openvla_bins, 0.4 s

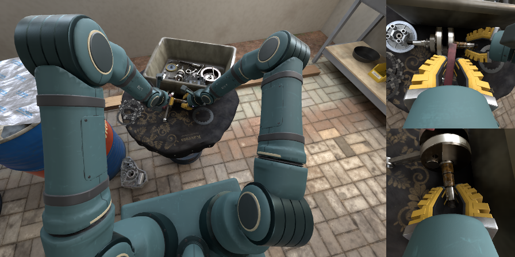R -41 -139 873, -59 5 81, 21 -96 21, 15. L -125 -137 779, 20 -9 97, 94 28 -17, 14. Camera 724, 0 -51 -86

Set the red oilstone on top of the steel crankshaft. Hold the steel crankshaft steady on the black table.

128 128 128 128 128 128 33 113 111 132 129 126 125 32
